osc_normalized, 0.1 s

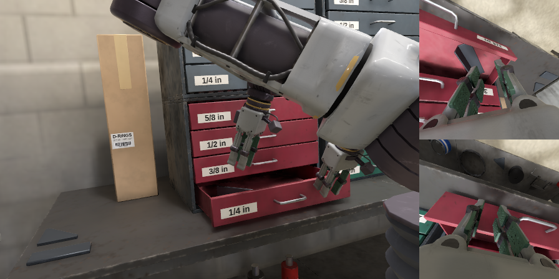R 510 -17 59, 50 0 -86, 0 100 0, 30. L 560 234 166, 28 24 -93, -64 77 0, 34. Camera -145 557 329, 94 -31 -13, -33 -94 -8

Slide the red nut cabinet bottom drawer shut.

[0.132, 0.001, 0.000, 0.000, 0.000, 0.000, 0.47, 0.000, 0.000, 0.000, 0.000, 0.000, 0.000, 0.39]
